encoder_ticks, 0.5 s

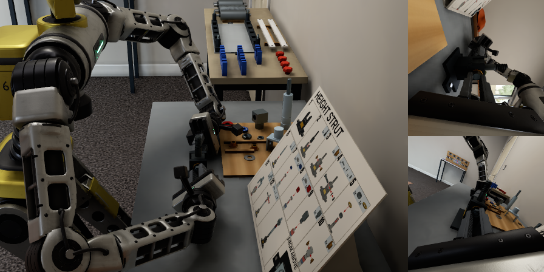R joints 7 45 -39 104 -46 51 -140, 322 -52 58, 1 100 -4, 78 2 62, 17. L joints 70 45 -119 95 11 52 -67, 321 36 57, -23 -97 -6, -28 1 96, 16. Torso joints 335. Base. Camera 308 -1038 669, 3 89 -46, 100 -3 0
2124,2560,1599,3233,1523,2633,460,17,2844,2561,689,3134,2170,2636,1288,16,335,0,0,2048

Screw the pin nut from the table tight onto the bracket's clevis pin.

2188,2597,1493,3211,1656,2607,941,13,2808,2620,772,3219,2051,2495,972,0,335,0,0,2048
